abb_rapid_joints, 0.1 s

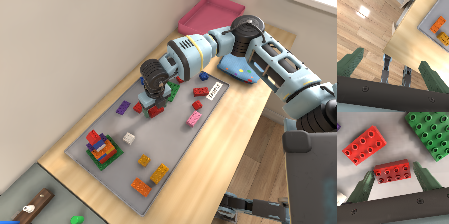R joints 126 57 -103 99 -90 80 -98, 530 -334 805, 0 -1 -100, -64 -77 0, 77. L joints 143 36 -83 114 -66 100 -99, 416 133 1024, 0 0 -100, 0 -100 0, 110. Torso joints 329. Base. Camera 415 27 1431, 9 -50 -86, -97 -24 4
T_ROB_R: MoveAbsJ [125.8,56.5,-102.9,99.0,-90.0,79.9,-98.0], vmax, fine, tool0;
T_ROB_R: g_MoveTo 77.0;
T_ROB_L: MoveAbsJ [142.9,36.4,-82.7,114.5,-66.4,100.4,-98.7], vmax, fine, tool0;
T_ROB_L: g_MoveTo 110.0;
Set_torso [329.1];
Set_base [0.0,0.0,0.0];

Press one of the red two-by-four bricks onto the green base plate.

T_ROB_R: MoveAbsJ [125.8,56.6,-102.9,99.0,-90.1,79.8,-98.1], vmax, fine, tool0;
Set_base [-0.1,-0.1,0.0];
